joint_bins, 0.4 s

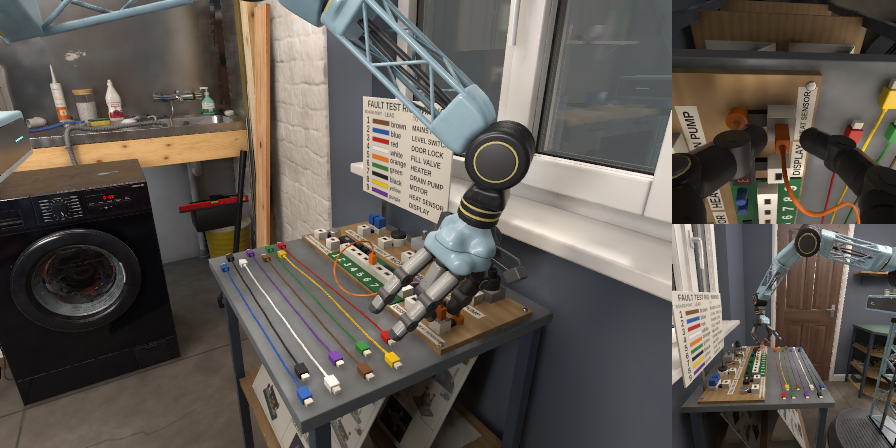R joints 2 72 -36 76 -127 -62 -56, 771 -246 59, -8 22 -97, -100 -4 8, 26, tips 0 -26 176, 30 120 161, 0 23 178, -30 118 161. Torso joints 649. Base. Camera 354 -707 447, 40 84 -36, 90 -44 -2

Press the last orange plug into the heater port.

105 120 120 155 130 171 129 44 128 128 128 128 129 127 128 128 128 128 129 128 128 128 128 128
